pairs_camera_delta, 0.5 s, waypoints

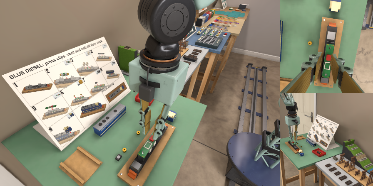R 38 118 494, -2 78 62, 84 35 -41, 26. Camera 505, 1 -78 -62

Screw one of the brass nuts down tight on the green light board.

position x=-42 y=+6 z=+80 rotation rx=-0.1 ry=+0.2 rz=-0.2 grip=-4
